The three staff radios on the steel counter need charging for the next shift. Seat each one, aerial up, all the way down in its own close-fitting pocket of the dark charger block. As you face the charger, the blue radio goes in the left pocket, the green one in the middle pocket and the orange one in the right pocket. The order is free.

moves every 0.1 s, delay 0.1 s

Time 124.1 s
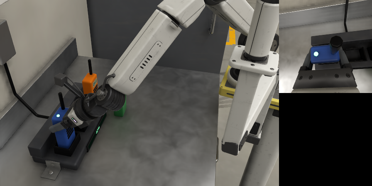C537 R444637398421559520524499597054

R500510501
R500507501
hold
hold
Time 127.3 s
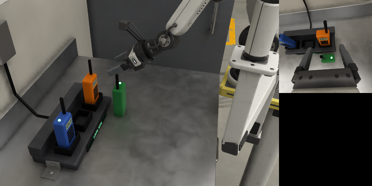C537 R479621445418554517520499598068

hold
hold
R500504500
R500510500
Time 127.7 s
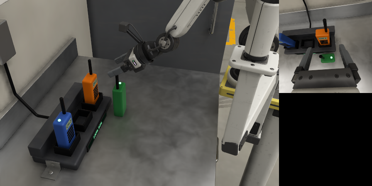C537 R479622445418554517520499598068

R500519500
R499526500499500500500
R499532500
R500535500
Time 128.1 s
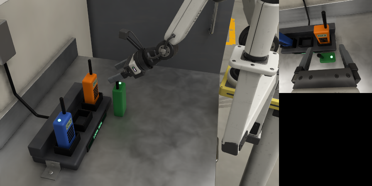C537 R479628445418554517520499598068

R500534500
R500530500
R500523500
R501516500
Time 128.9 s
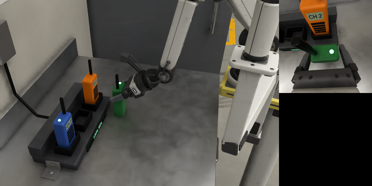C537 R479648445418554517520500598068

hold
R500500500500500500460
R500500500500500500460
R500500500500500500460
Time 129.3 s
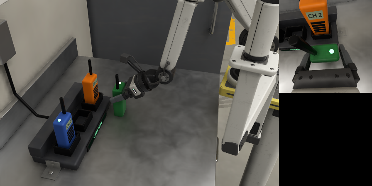C537 R479648445418554517520500598066

R500500500500500500490
R500500500500500500490
R500500500500500500490
hold
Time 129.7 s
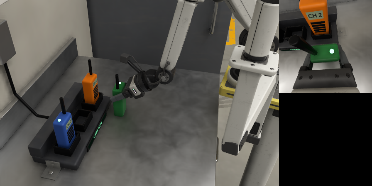C537 R479648445418554517520500598054

hold
hold
hold
R500494500
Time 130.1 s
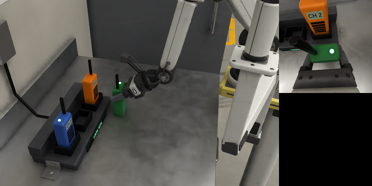C537 R479648445418554517520500598054

R500488499
R501480495500500499500
R502476491
R499477483499500498500
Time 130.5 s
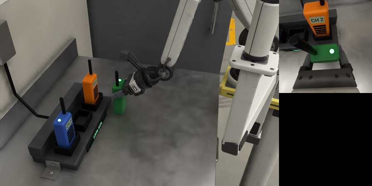C537 R479645445418555517520500598054

R492481477
R481479473500501500500
R471475472501501502500
R465473472500501502500
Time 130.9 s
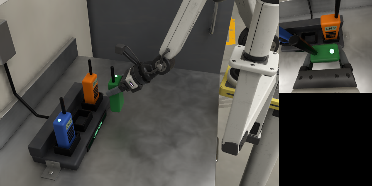C537 R476635436419556517521500598054

R463476473500501501500
R460481478500501501500
R459488486500501501500
R466497493
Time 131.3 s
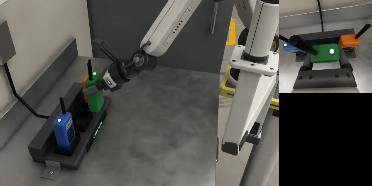C537 R461625425418555518522500597054

R476506497500501500500
R487511499
R496512500
R500507500
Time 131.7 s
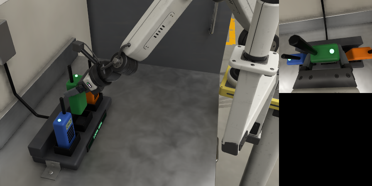C537 R450626423419555519523500597054

hold
hold
R500504500500500499500
R500508500500500498500
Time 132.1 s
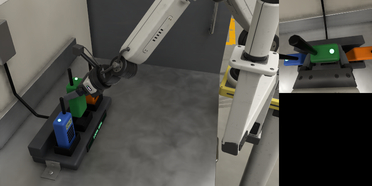C537 R450628423419555520524500597054

R501514500500500498500
R501517500
R501520500500500499500
R500520500
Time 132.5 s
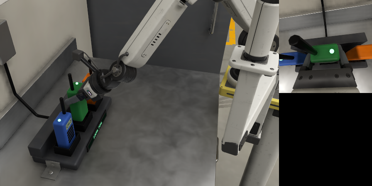C537 R450634423420556520524500597054

R501518500
R501514500
R500510500
R500507500
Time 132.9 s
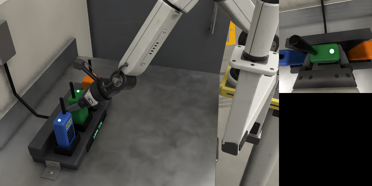C537 R450640423420557519524500597054

hold
hold
R500504500500500499514
R500501500
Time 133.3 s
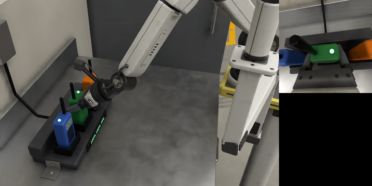C537 R450641423420556519523500597054

hold
hold
hold
hold
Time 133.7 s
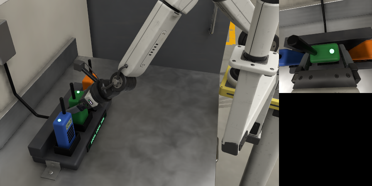C537 R450641423420557519523500597068

hold
R505496499
R511492498
R520485495
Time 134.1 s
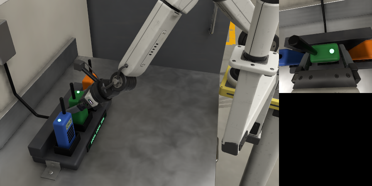C537 R450640423420557519523500597068

R528478493
R534471491
R535467491
R532467492
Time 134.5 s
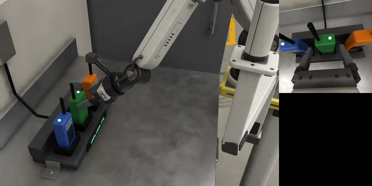C537 R461632420420557519523500597068

R527469494
R519477496
R511485498
R504493499
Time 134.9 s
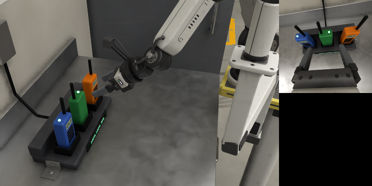C537 R472620417420557519523500597068

R501498499
hold
hold
hold
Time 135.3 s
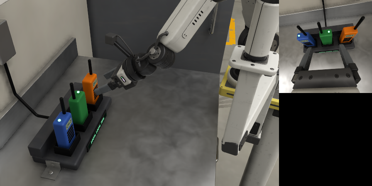C537 R474618417420557519523500597068

hold
hold
hold
hold
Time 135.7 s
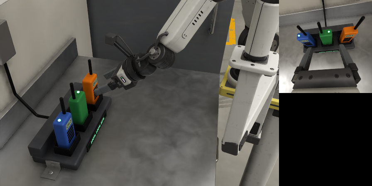C537 R474618417420557519523500597068

hold
hold
hold
hold
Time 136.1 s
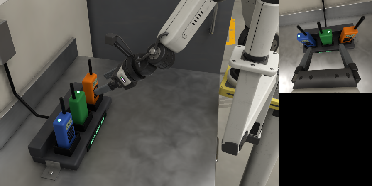C537 R474618417420557519523500597068

hold
hold
hold
hold
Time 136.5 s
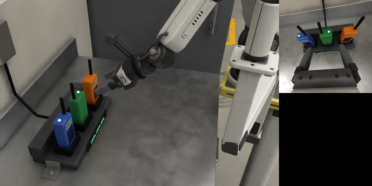C537 R474618417420557519523500597068

done
